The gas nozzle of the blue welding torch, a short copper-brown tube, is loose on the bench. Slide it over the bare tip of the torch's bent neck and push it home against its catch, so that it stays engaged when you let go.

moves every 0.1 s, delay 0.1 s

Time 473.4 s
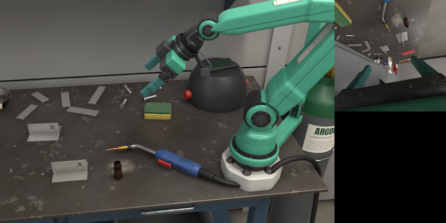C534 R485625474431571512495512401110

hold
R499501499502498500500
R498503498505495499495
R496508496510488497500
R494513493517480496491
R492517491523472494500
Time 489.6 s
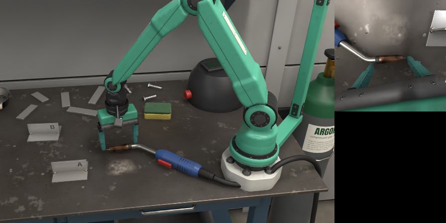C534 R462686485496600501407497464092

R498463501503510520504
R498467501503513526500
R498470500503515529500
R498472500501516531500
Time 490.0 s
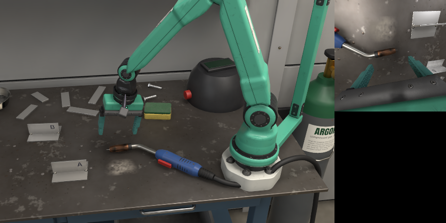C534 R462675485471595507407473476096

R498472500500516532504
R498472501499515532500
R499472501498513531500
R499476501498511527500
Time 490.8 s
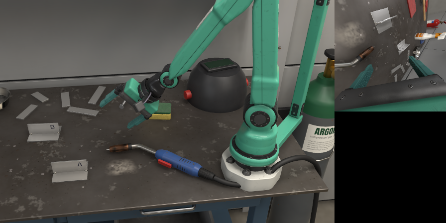C534 R461661485428567517432427499100

hold
R500500500
hold
hold
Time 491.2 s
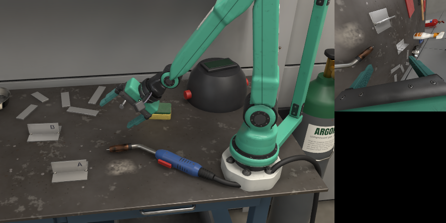C534 R461661485428567517432427499100

hold
hold
hold
hold
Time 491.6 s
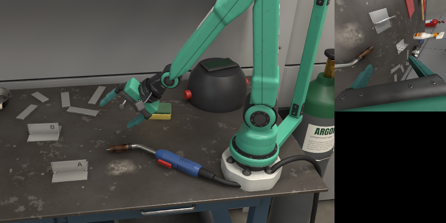C534 R461661485428567517432427499100

done
